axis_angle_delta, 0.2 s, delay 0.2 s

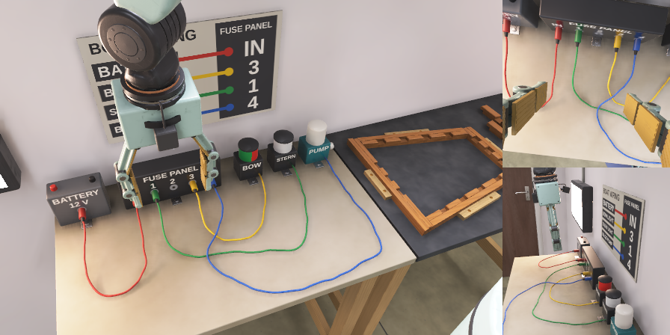R 452 -525 176, -1 -10 -100, -100 2 1, 122. Camera 504 5 735, -27 -66 -70, -93 36 2

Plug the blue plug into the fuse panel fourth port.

position: 1.5 1.1 0.9; rotation: 0.76 -0.26 -0.59 0.1; gripper: 17.6
